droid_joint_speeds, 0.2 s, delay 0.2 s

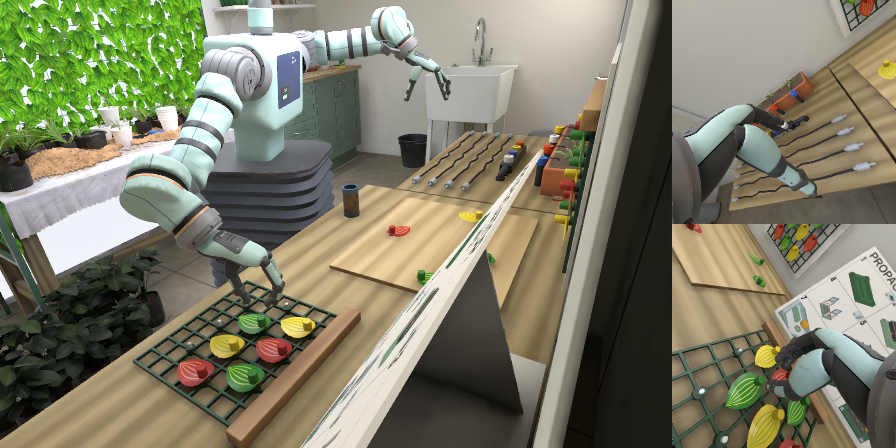R joints -7 45 63 84 101 -109 -11, 258 -682 67, 5 0 -100, 100 1 5, 25, tips 12 20 104, 20 58 105, 5 57 105. L joints 93 36 -63 111 101 -122 131, 468 -3 224, 0 0 -100, -100 0 0, 81, tips 13 10 103, 18 -89 104, 3 -90 105. Torso joints 259. Camera 500 -1109 412, -24 86 -45, 97 23 -7

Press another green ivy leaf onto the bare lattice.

[-0.12, 0.41, -0.10, 0.48, -0.09, -0.05, 1.30, 0.68, 0.000, 0.000, 0.000, 0.000, 0.000, 0.000, 0.000, 0.000, 0.000, -0.01, 0.00, 0.00, -0.01, -0.01, 0.00, -0.01, 0.00, 0.000, 0.000, 0.000, 0.000, 0.000, 0.000, 0.000, 0.000, 0.000, 0.002]
